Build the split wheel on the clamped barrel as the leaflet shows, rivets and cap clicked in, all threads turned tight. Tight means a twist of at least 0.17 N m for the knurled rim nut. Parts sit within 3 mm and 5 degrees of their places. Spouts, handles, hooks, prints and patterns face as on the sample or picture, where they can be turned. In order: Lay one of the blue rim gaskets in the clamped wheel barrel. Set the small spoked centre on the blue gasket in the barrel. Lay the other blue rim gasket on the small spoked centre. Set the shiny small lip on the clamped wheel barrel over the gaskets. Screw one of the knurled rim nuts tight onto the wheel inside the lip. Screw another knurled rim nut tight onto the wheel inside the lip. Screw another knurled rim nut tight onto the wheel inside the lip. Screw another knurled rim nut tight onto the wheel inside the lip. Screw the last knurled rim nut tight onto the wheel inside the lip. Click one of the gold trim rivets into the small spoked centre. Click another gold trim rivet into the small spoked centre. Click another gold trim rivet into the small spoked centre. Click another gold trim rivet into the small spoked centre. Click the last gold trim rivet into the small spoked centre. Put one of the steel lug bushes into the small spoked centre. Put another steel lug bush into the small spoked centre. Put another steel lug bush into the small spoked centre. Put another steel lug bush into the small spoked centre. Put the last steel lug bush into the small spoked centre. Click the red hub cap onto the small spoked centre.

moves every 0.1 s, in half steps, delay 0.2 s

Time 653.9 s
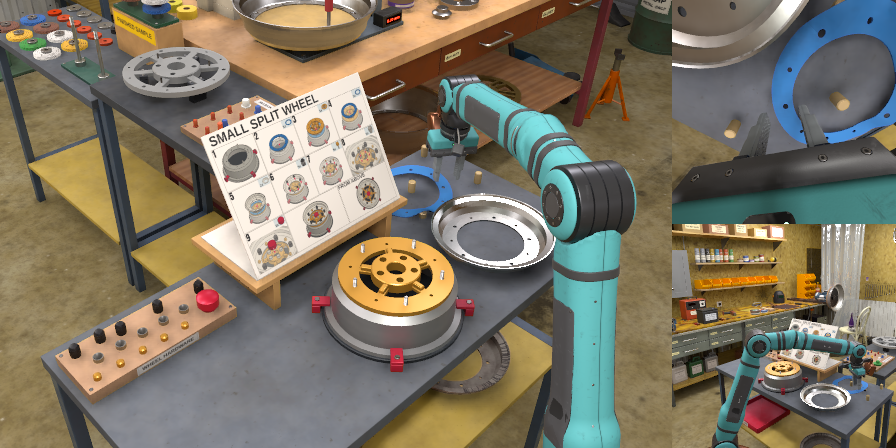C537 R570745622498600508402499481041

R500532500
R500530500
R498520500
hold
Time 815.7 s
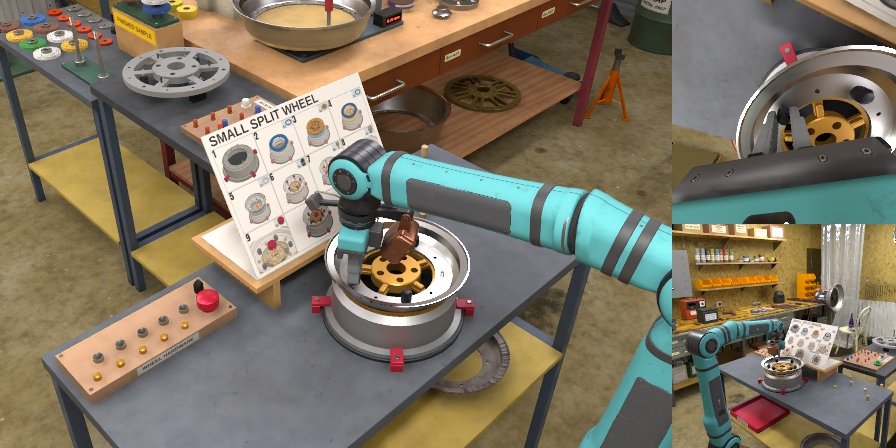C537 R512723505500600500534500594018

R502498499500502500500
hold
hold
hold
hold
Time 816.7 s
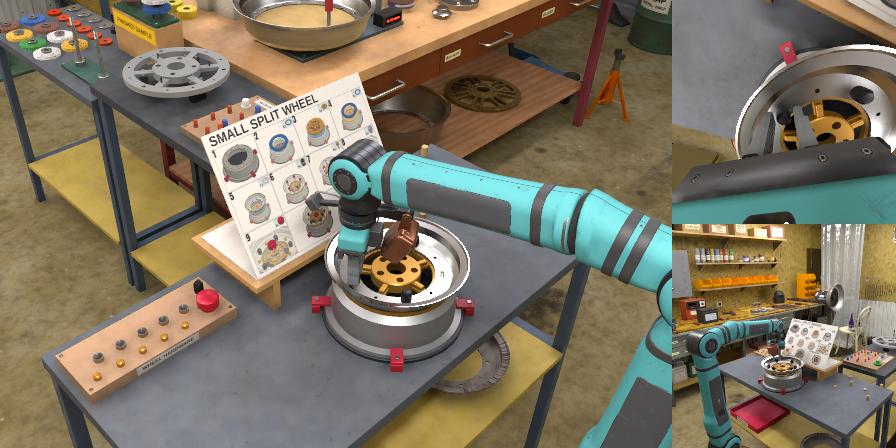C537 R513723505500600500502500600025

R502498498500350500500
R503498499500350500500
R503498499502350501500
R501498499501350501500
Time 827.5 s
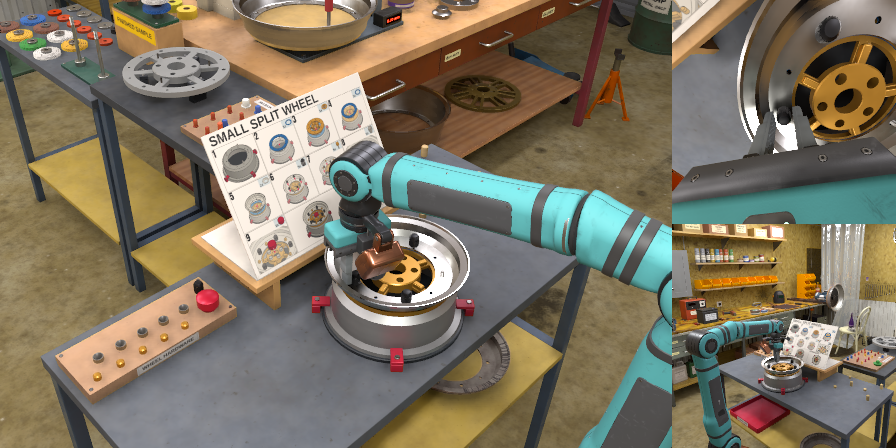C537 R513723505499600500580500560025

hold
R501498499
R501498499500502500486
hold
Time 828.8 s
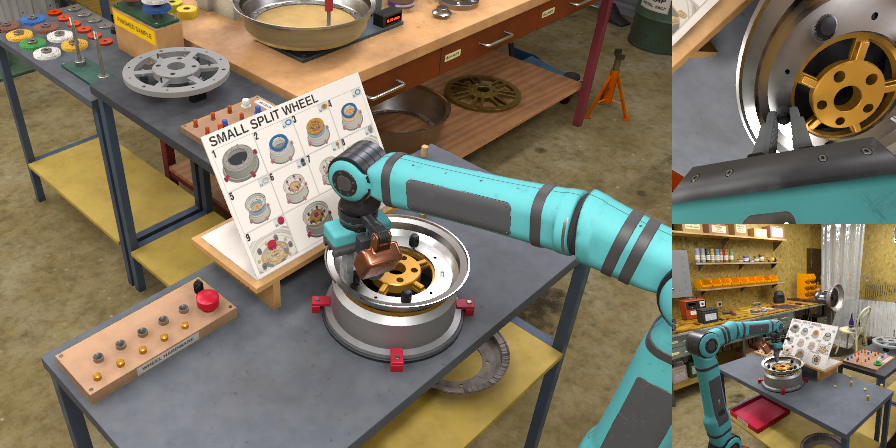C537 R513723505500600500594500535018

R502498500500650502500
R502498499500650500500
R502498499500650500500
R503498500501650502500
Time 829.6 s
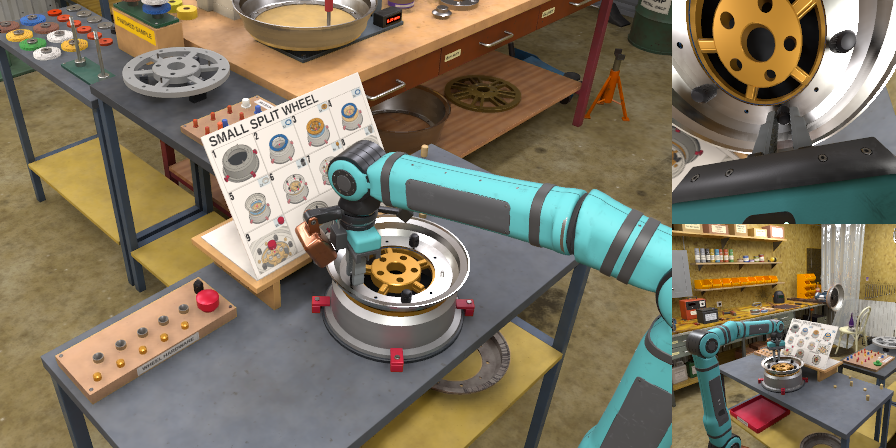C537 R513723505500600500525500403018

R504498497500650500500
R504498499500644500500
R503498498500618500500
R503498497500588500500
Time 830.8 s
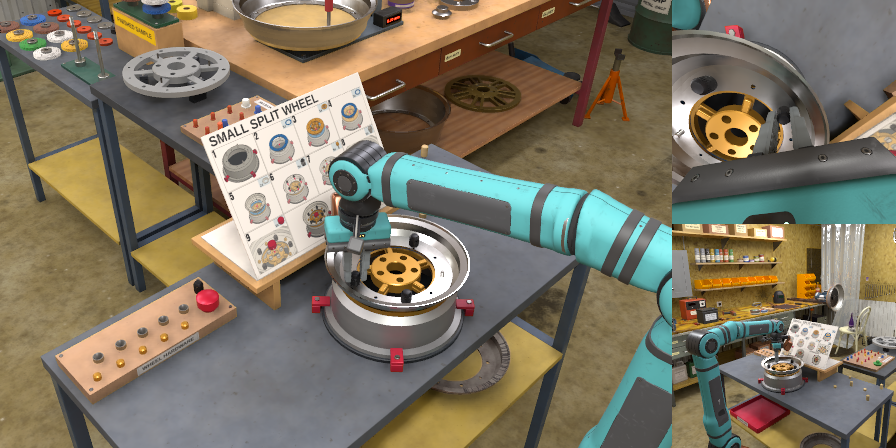C537 R513723505500600500401500490018

R501500498500650500500
R501500497500650500500
R502500499500650500500
R501500498500650500500
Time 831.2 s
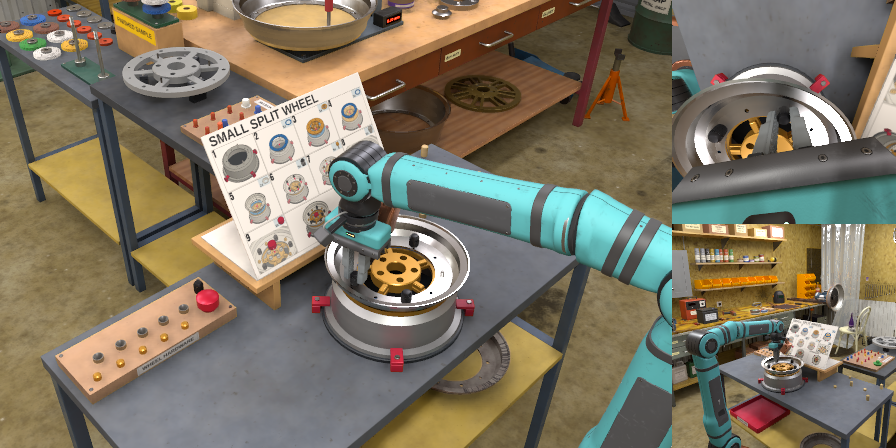C537 R513723505500600500428500569018

R501500498500650500500
R501500498500644500500
R502500498500608500500
hold
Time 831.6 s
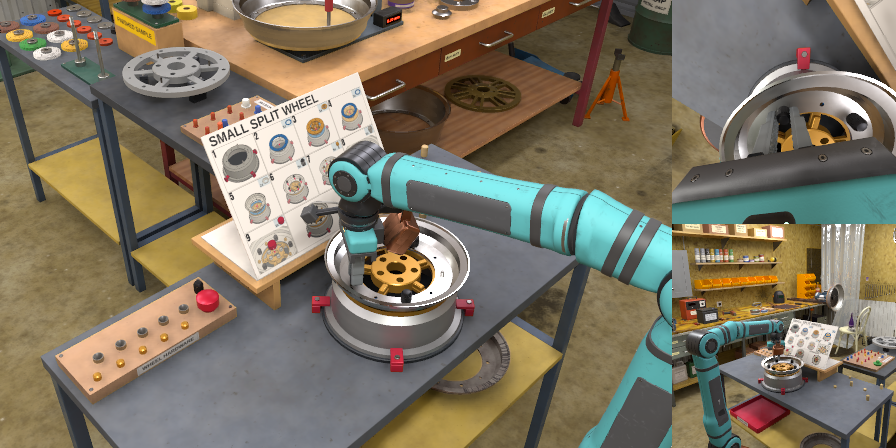C537 R513723505500600500493500600018

R502500499500524500500
hold
hold
hold
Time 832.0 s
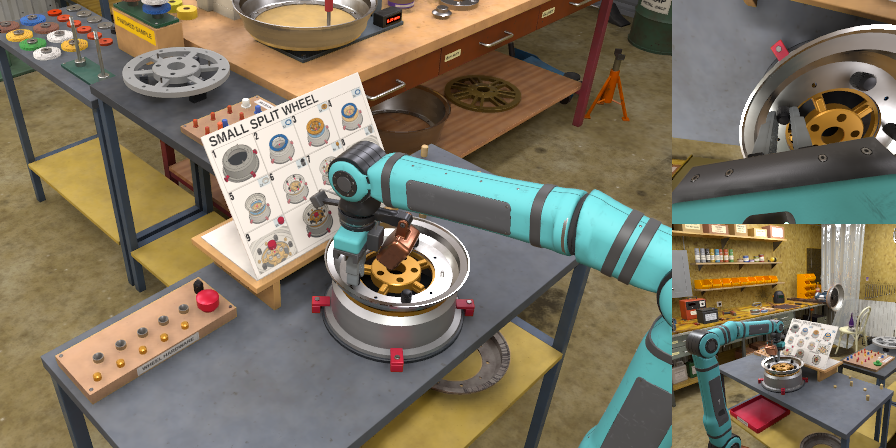C537 R513724505500600500539500592018

R502500499500454500510
R502500499500408500507
R502498499500368500500
R501496498500354500500
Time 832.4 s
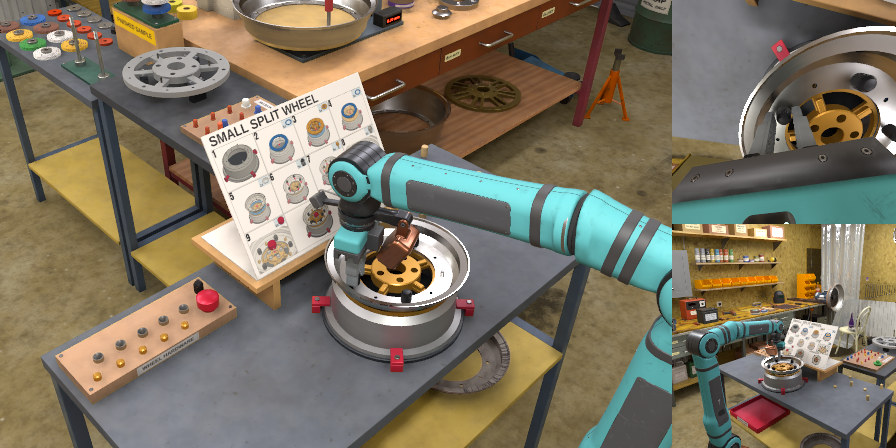C537 R513724505500600500523500597025

R502496498500352500500
R500498498500352500500
R501498498500352500500
R501498498500352500500
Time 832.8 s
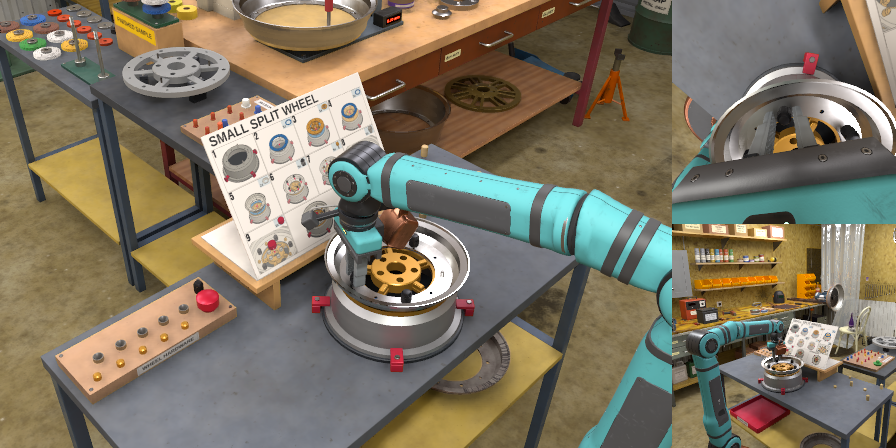C537 R513724505500600500445500583025

R501498499500352500500
R502498499500354500500
R502498499501354502500
R502498500500352502500
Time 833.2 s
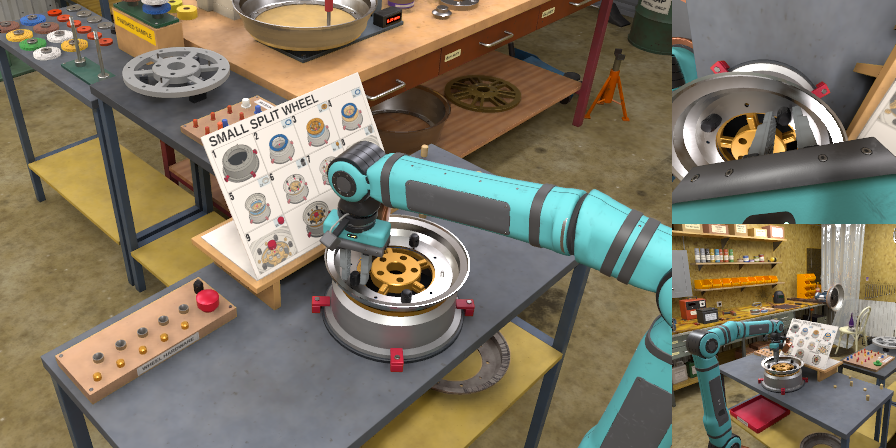C537 R513724505501600500401500516025

R502498498500352502500
R502498499500352500500
R503498499500352500500
R503496500500352500500
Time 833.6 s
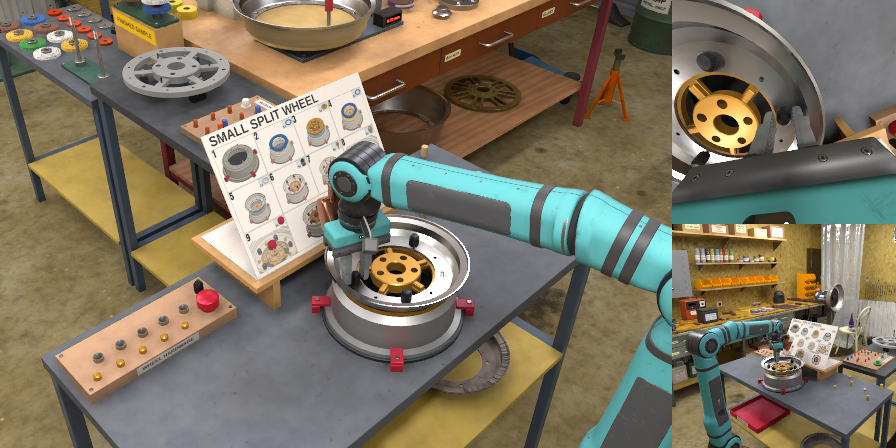C537 R513724505500600500421500439025

R502496499500352500500
R502498499500352500500
R502498499500352500500
R502498500500354500500
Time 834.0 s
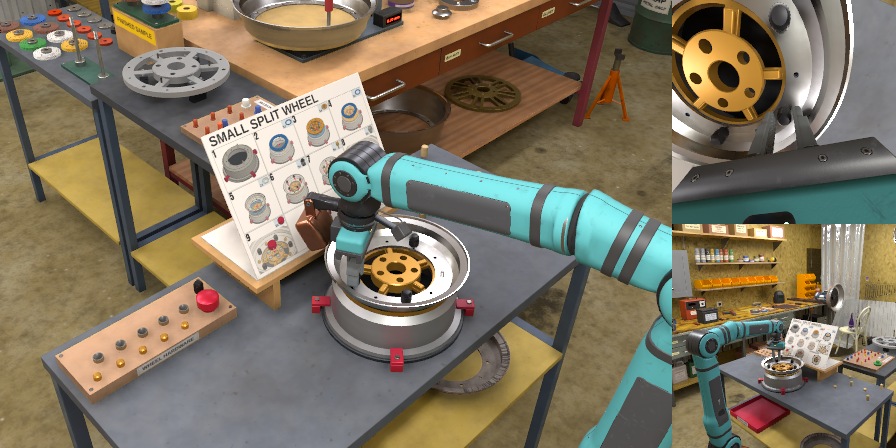C537 R513724505500600500482500402025

R502498498500354500500
R503498499500354500500
R501498498500352500500
R501498499500352500500
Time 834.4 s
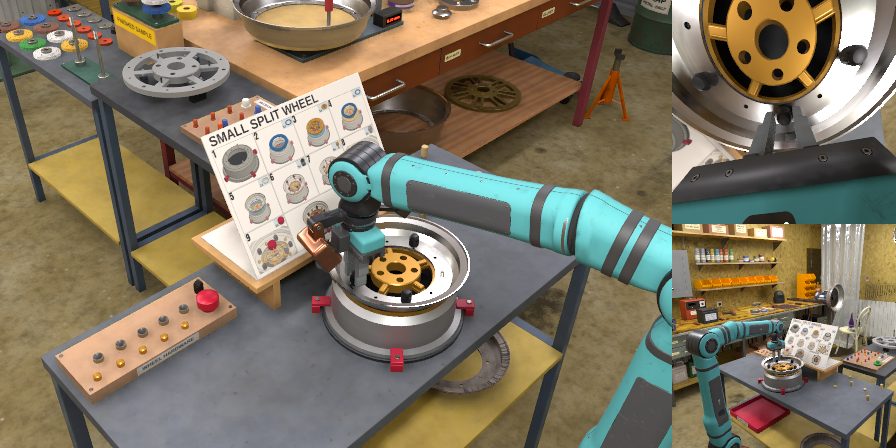C537 R513724505500600500567500426025

R502498499500352500500
R502498499500352500500
R502498500500352500500
R502498498500360500500
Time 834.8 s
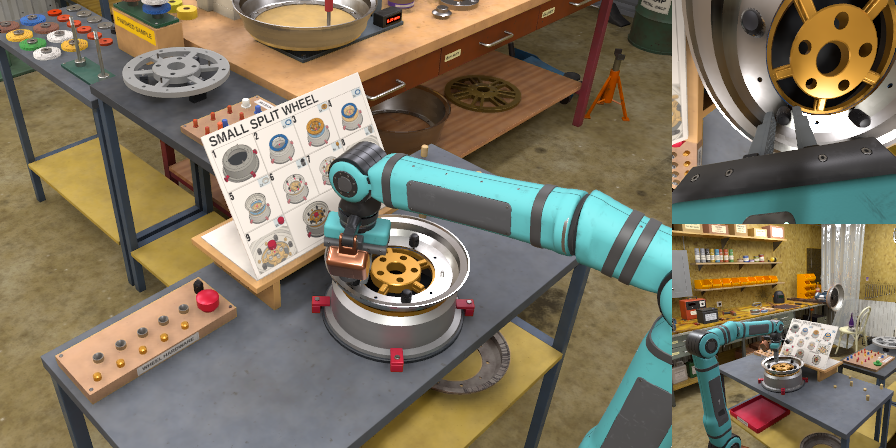C537 R513724505500600500600500499025

R502498498500398498500
hold
R501496498500478500500
hold
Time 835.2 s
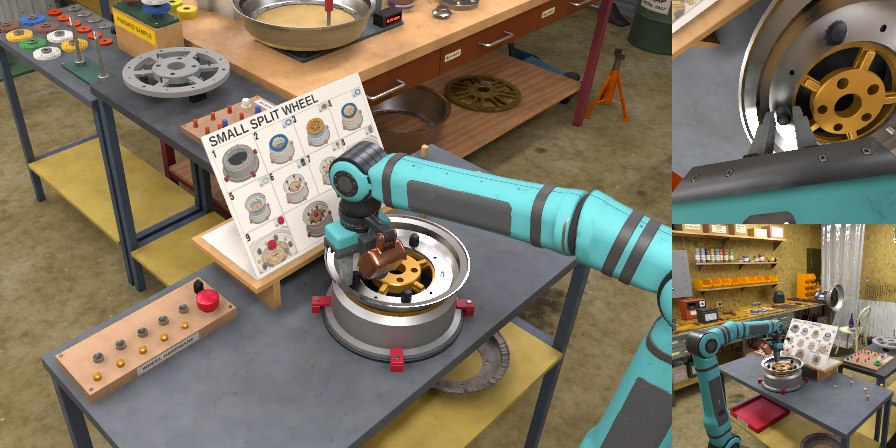C537 R513724505500600500581500559025

hold
R503498500500502500486
hold
hold
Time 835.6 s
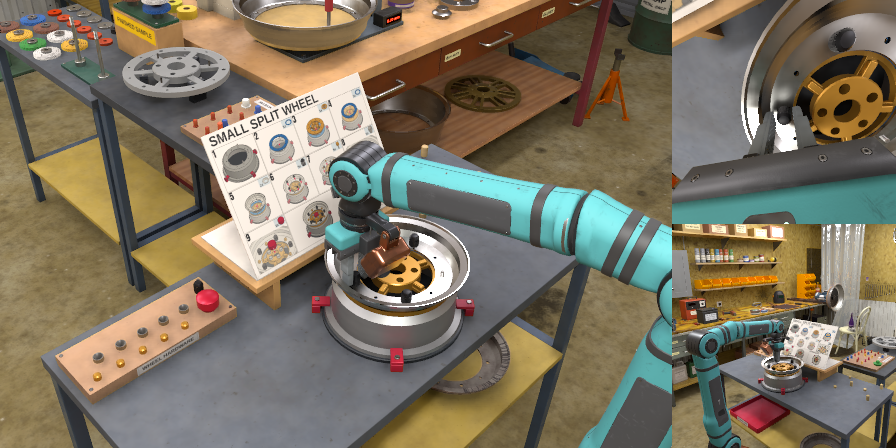C537 R513724505500600500579500561017

hold
R501498498500508500500
R501498498500546500490
R501498498500590500500
R503498499500626500500
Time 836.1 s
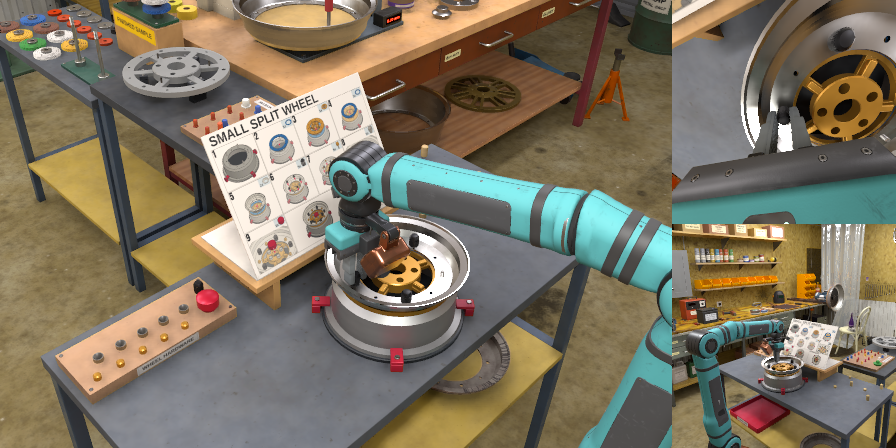C537 R513724505500600500580500560017

R503498499500640500500
R502498499500646500500
R502498500500646500500
R502498500500648500500
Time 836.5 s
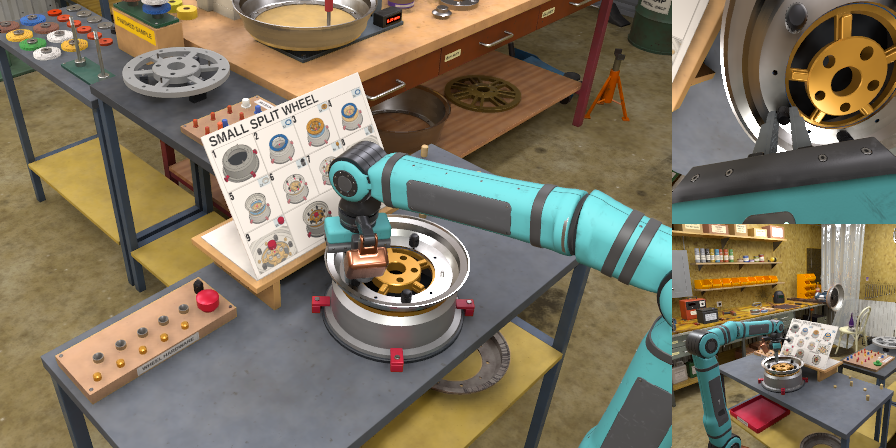C537 R513724505500600500600500497017

R502498499500648500500
R502498499500648500500
R503498500500648500500
R503500500500648500500
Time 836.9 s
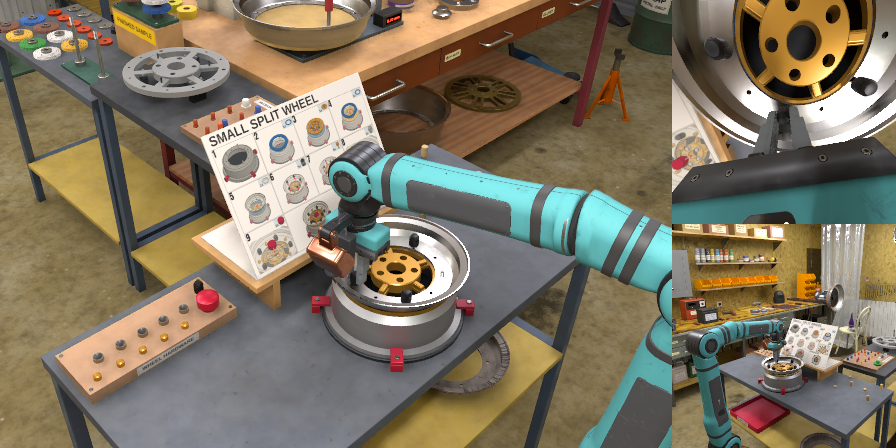C537 R513724505500600500566500425017

R503500499500648500500
R502500498500648500500
R502500498500646500500
R503500497500646500500
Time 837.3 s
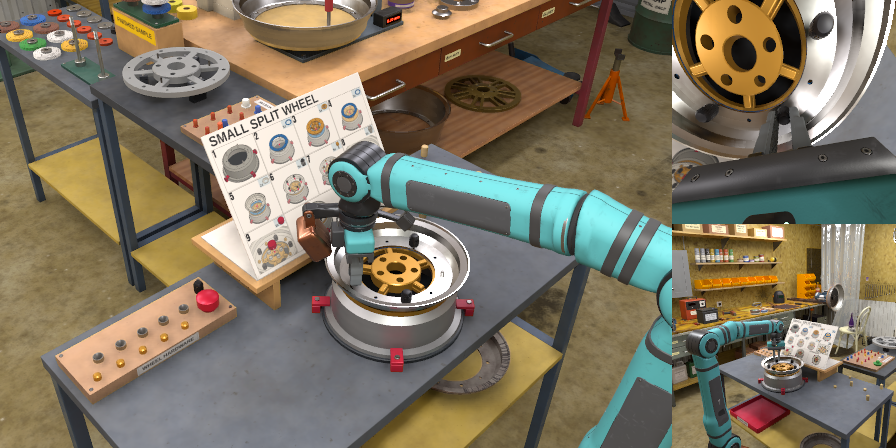C537 R513724505500600500499500400017

R504500498500646500500
R503500498500648500500
R503500497500648500500
R503500499500648500500
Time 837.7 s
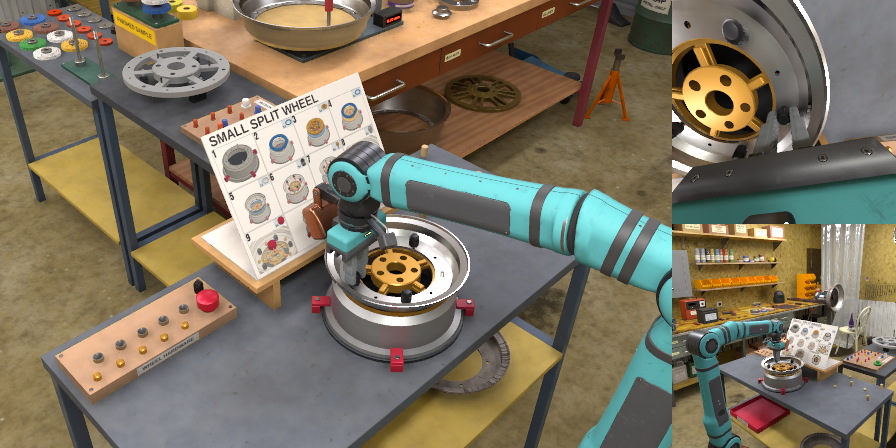C537 R513724505500600500427500432017

R503500499500648500500
R502500498500648500500
R502500498500642500500
R501500498500618500500
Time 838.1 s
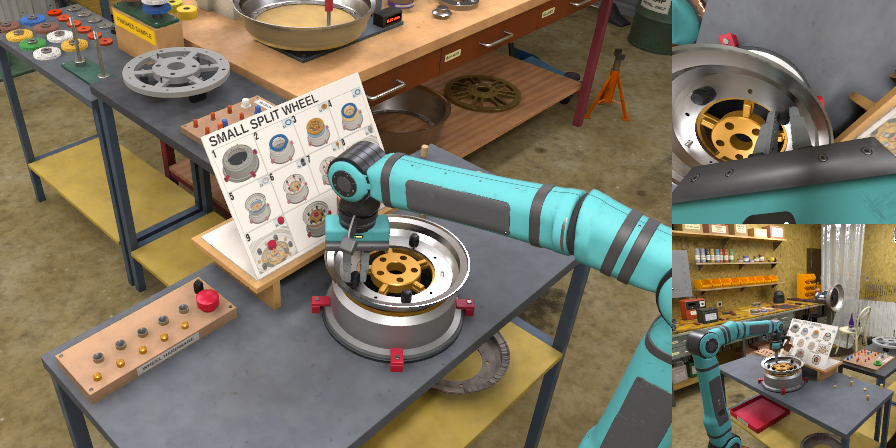C537 R513724505500600500402500518017

R502500499500588500500
R502500499500564500500
R501498499500496500500
hold
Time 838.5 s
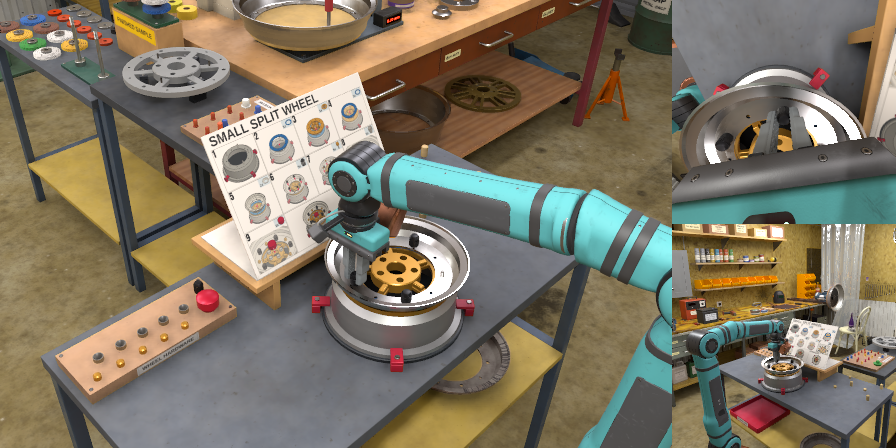C537 R513724505500600500432500573017

hold
hold
hold
R501498499500510500500
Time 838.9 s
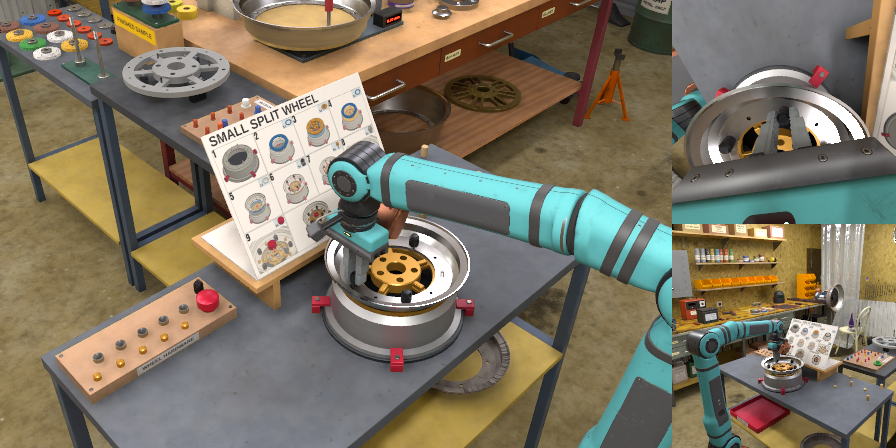C537 R513724505500600500429500570017

R501498499500522500500
R501498499500536500500
R501498499500540500500
R501498499500530500500
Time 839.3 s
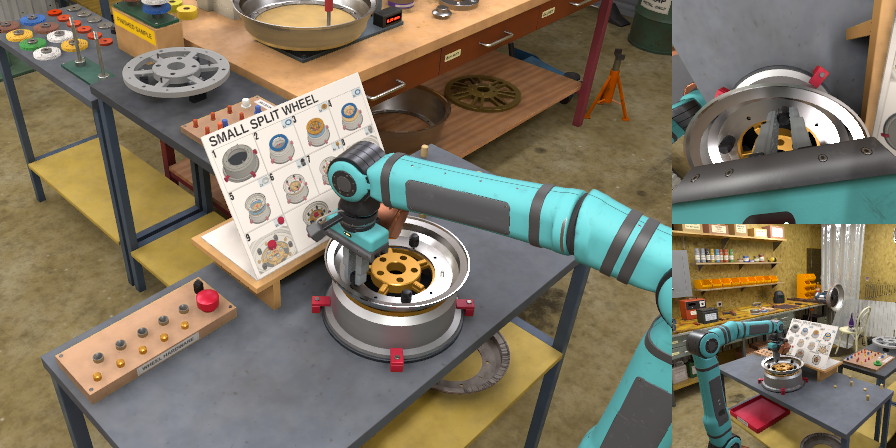C537 R513724505500600500432500573017

hold
hold
R501498498500506500500
hold
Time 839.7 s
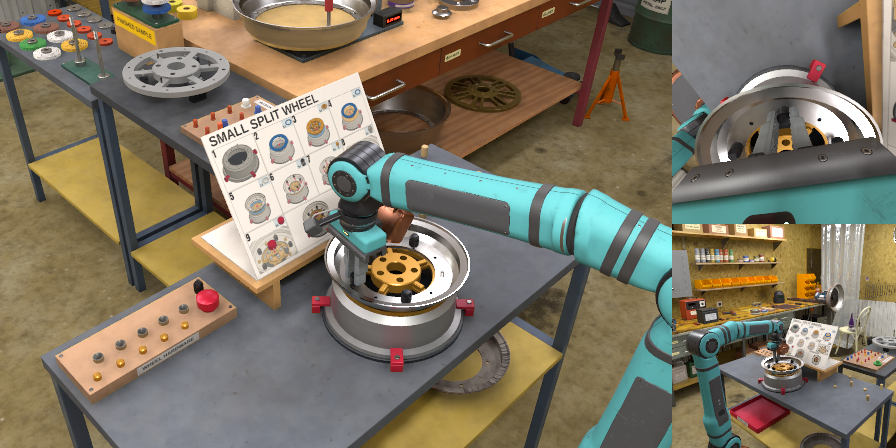C537 R513724505500600500443500582017

hold
hold
R503498499500504500510
hold
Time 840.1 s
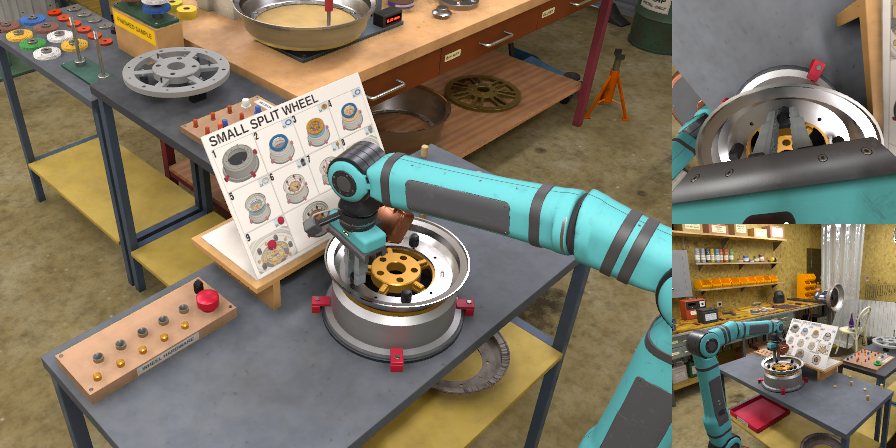C537 R513724505500600500443500582017

hold
hold
R499486497
R496466495
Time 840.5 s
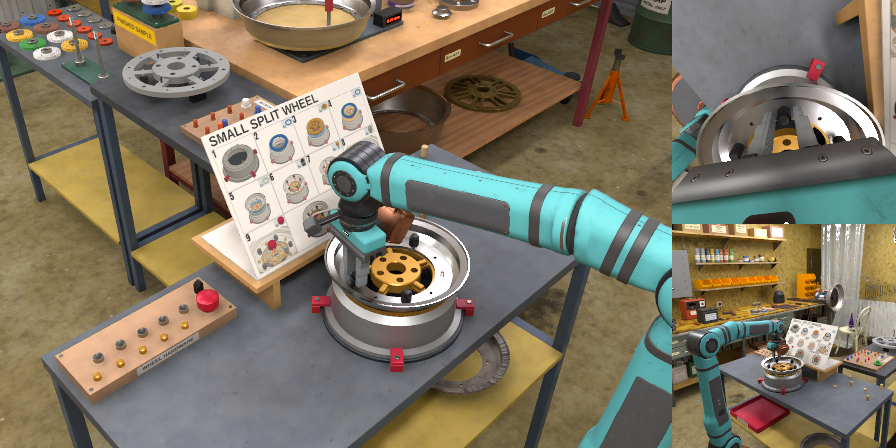C537 R513724505500600500444501583027

R484444487500494500500
R468430476500484500500
R447432464502464501500
R429446455502438501500
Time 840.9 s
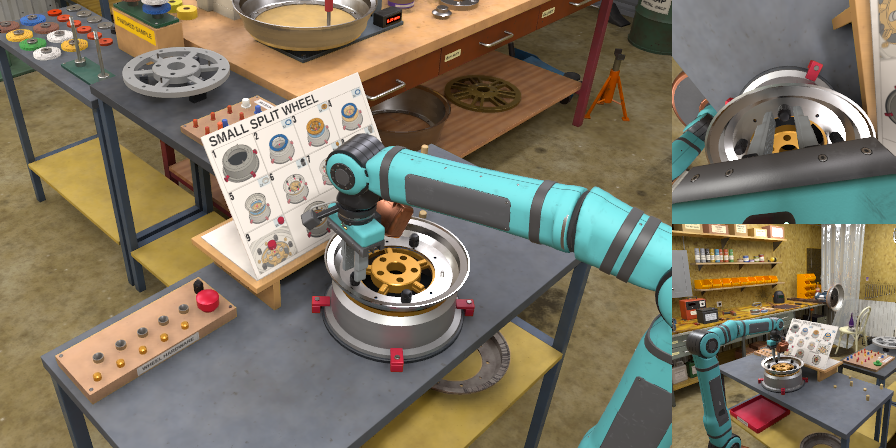C537 R511717504500600500442500582027

R419464448502418501500
R419480447501404499500
R419492448502400499500
R421502451502400499500
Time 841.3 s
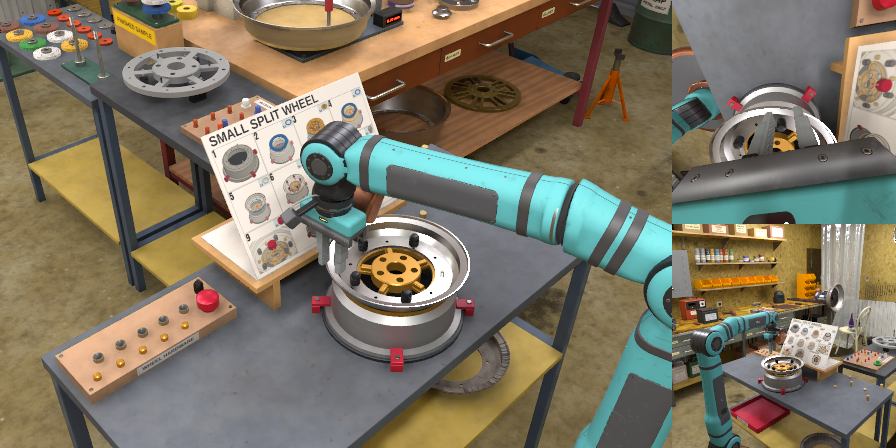C537 R498710496500600501416500554027

R421504452502400499500
R422508452502400499500
R421508455502400500500
R418508458502400498500
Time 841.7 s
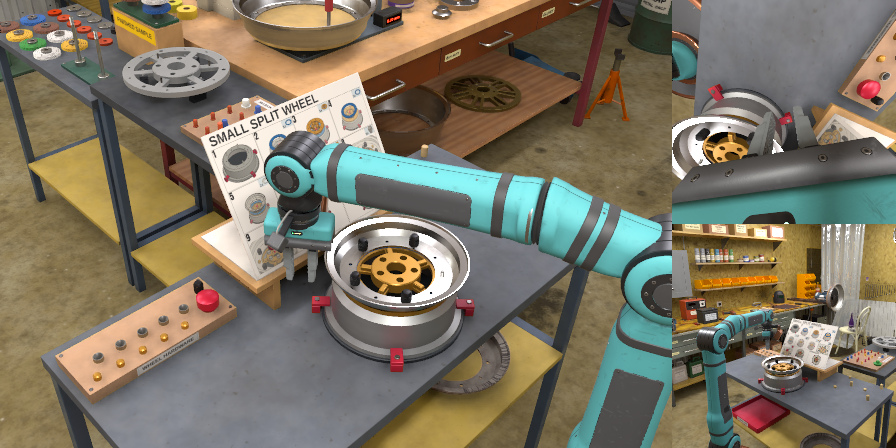C537 R485711489501600503400501500027

R418508464500400498500
R415508469501400496500
R415510475502400496500
R411510484502402497500
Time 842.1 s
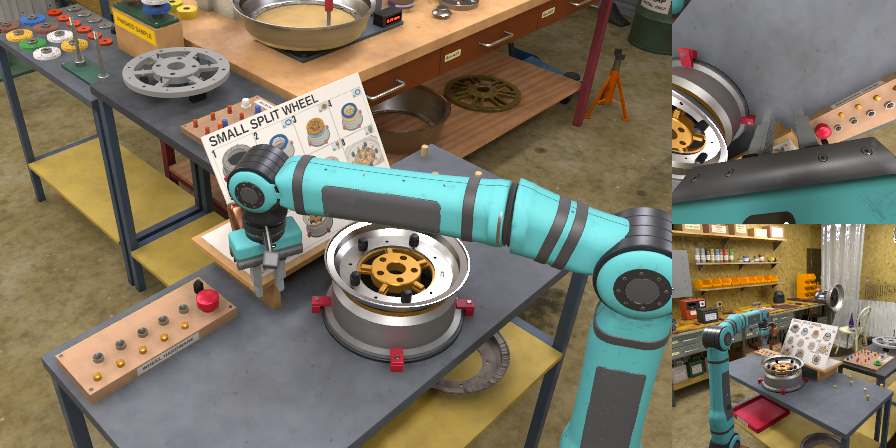C537 R472712483501600504415503447027

R411510493503400497503
R410508508502400496500
R415510521501400494500
R419510535502400495500
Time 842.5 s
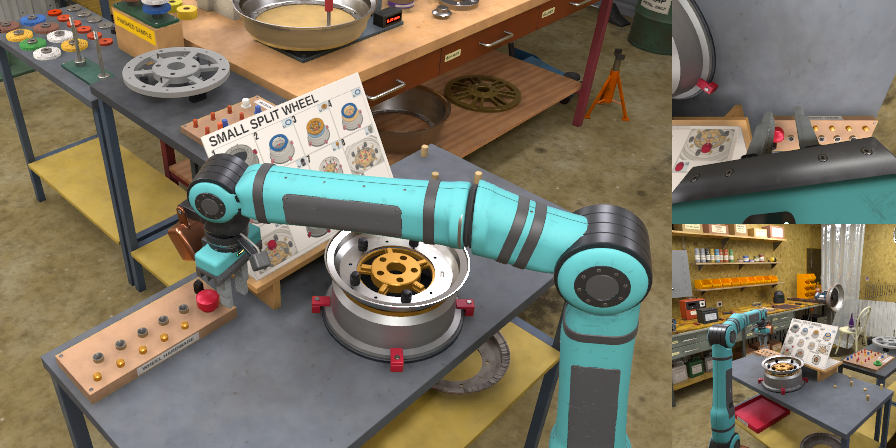C537 R457714481501600506457506410030

R427508548501400496500
R435506562501400494500
R446506571502400494500
R455506579503400492500
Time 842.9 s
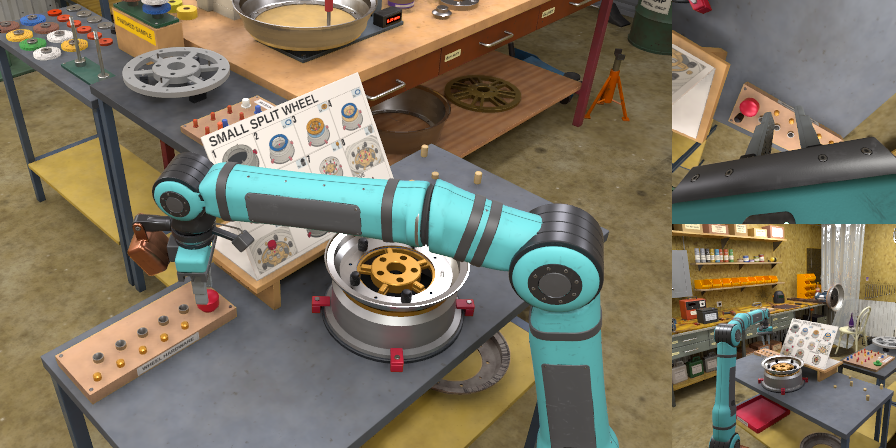C537 R445716486501600507504507400030

R464508584502400492500
R469514585503400493500
R475524585502400492500
R481536582502400491500
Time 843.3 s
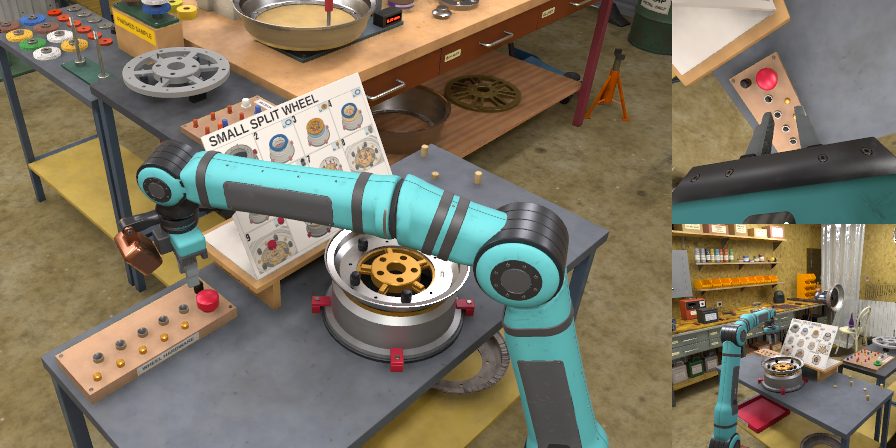C537 R437718501501600508562506422030

R489552576502402490500
R498570570503406490500
R507578557503422492500
R514576544502446495500
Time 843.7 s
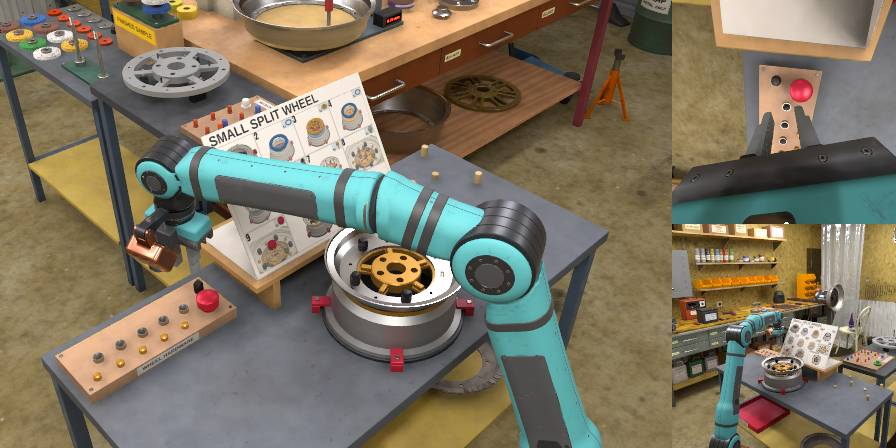C537 R434726514501600510594502466030

R514558525500470498500
R510532513
hold
hold
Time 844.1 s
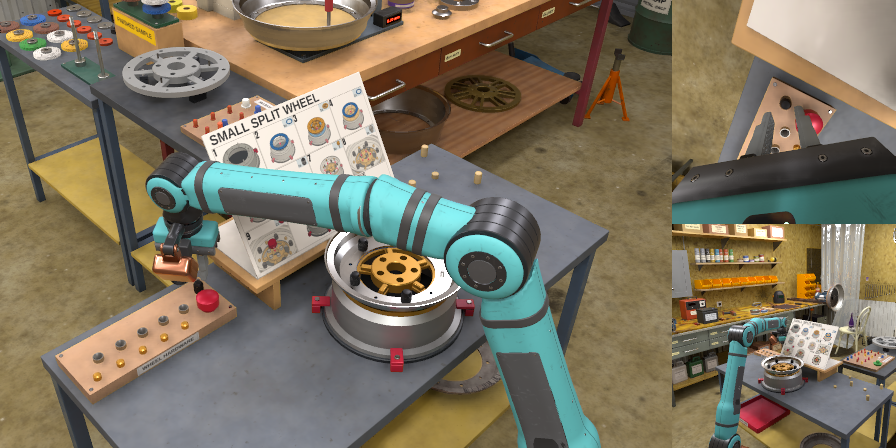C537 R436737519501599510600500490030

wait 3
R504496500
hold
hold
R504508502
R505522506
R505534506502502500500
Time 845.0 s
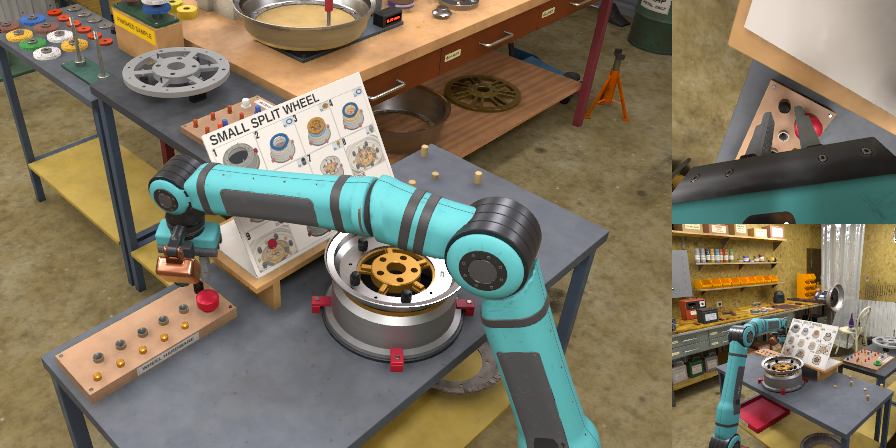C537 R436737520501599510600500490030

R504538504
R504528502
hold
R504502500
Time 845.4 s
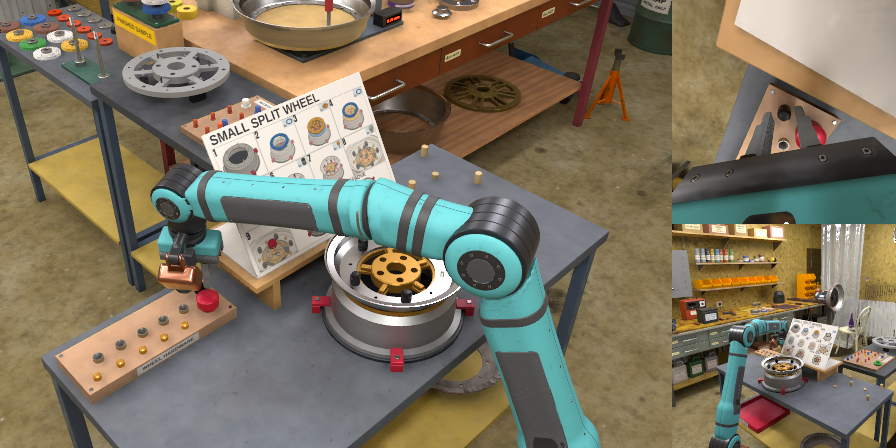C537 R436743521501599511599500490030

hold
R502498498500500500481
hold
hold
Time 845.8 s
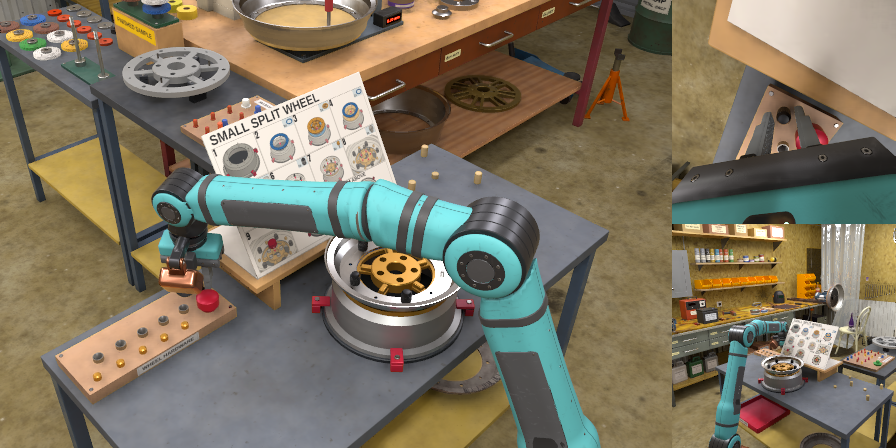C537 R436744521501599511599500490018

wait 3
R502476500
R502452498
R497414488
R491386473
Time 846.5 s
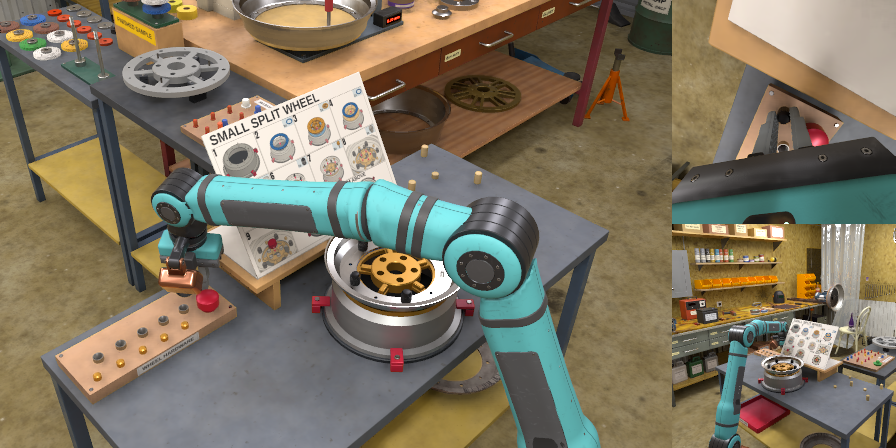C537 R436743521501599511599500490018

R495372452500498500500
R505372433500496500500
R529388415500492500500
R553408399500490500500
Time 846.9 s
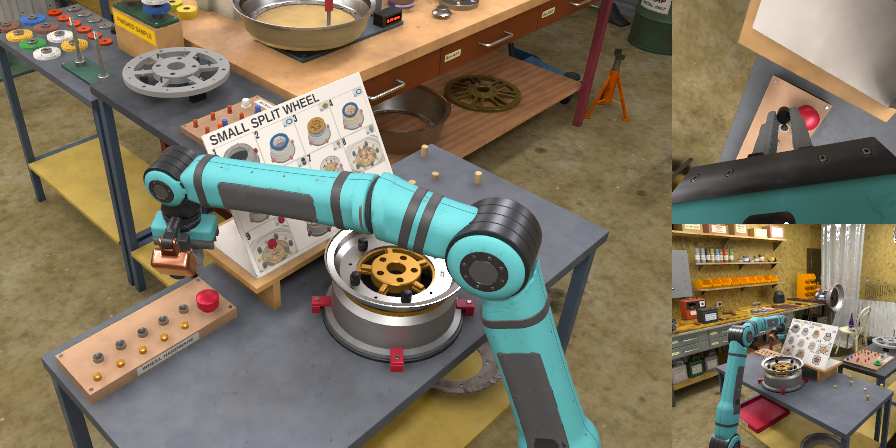C537 R435726516501599511600500490018

R579434389498488500500
R596458383498486500500
R612476388498484500500
R625486398500484500500
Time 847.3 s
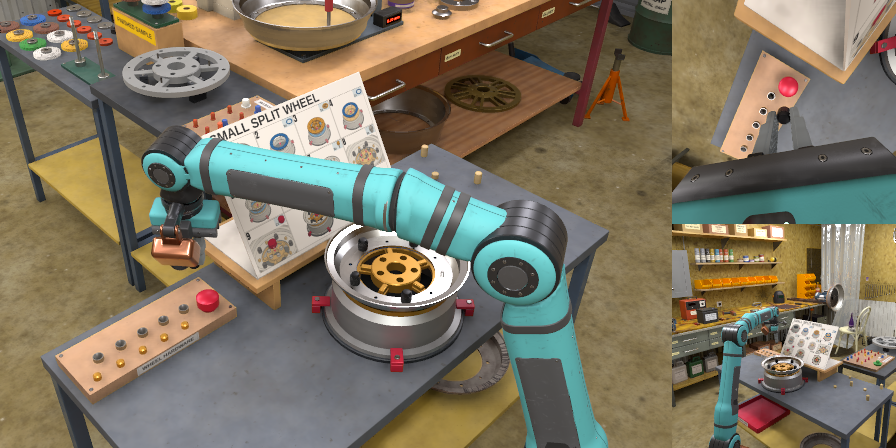C537 R441713502500599511600500495018

R637488417500484500500
R645490436498484500500
R653490461498484500500
R659490483498484498500
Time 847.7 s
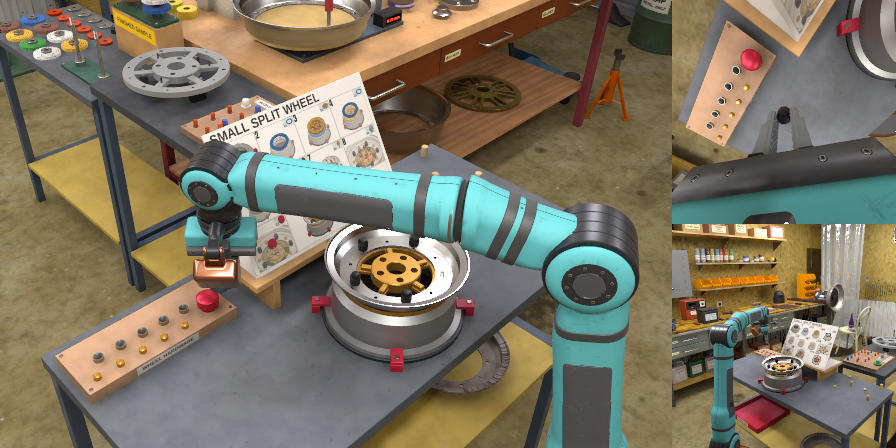C537 R463710484499599511600500505018

R662488503500484498500
R663488521500484498500
R659488537500484500500
R656490550500484500500
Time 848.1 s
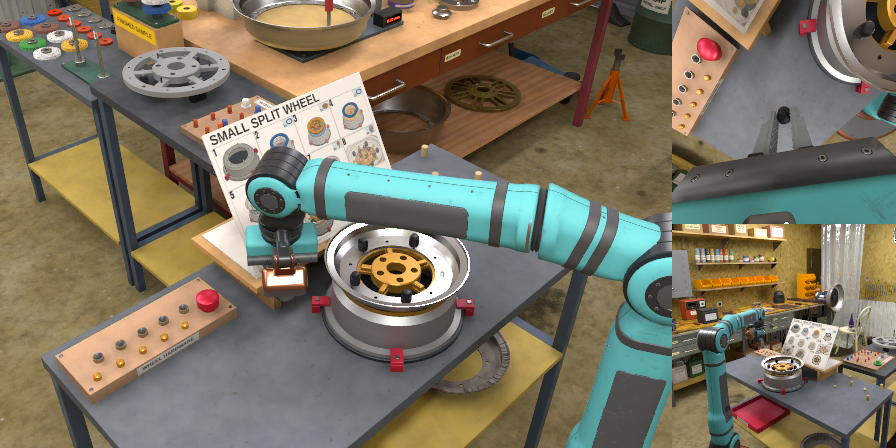C537 R488708482498599510599500514018

R652490561500484500500
R649490569500484498500
R648490572502484498500
R646492576502484499500
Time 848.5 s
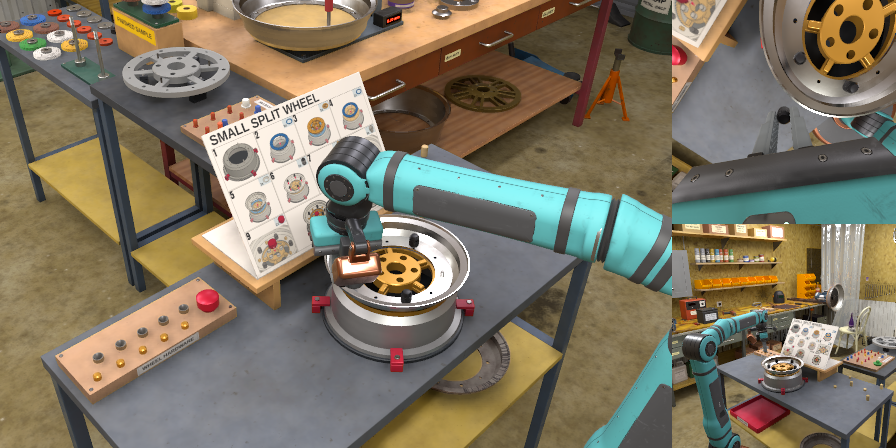C537 R512707490497599510597501523018

R647498576502484499500
R643508574502486499500
R629530568503488499500
R609552557503490499500
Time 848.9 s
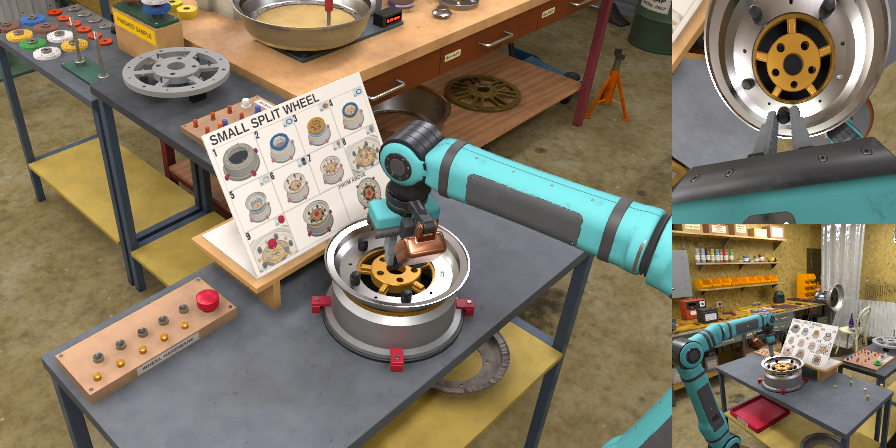C537 R536707502496599509595501532018

R575564540
R544564524
R520546510
hold
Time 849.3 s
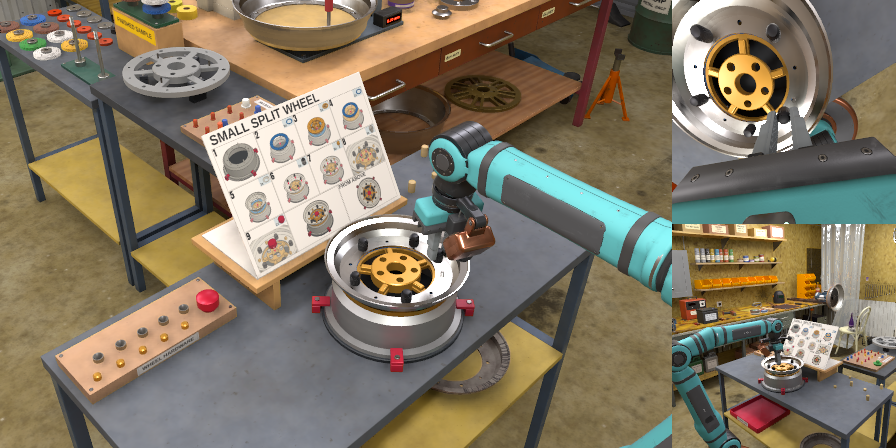C537 R553715510495599510593501537018

hold
hold
hold
hold
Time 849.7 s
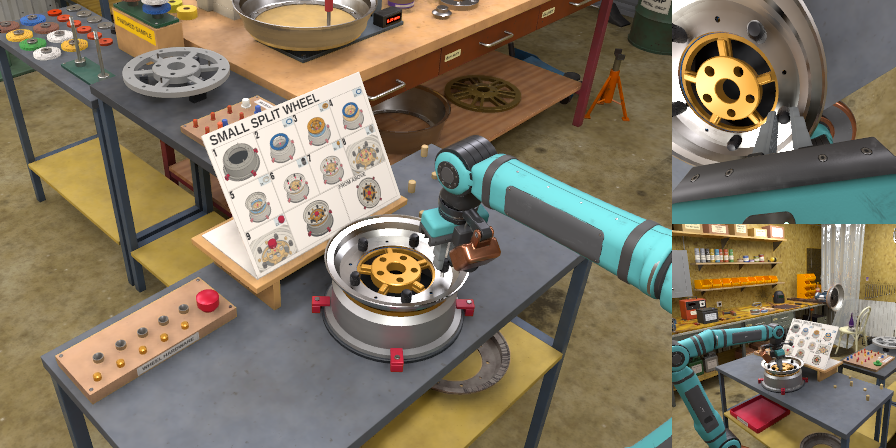C537 R554719511496599510593500537018

hold
R498498499
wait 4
R501500498
R501502498
R501506498
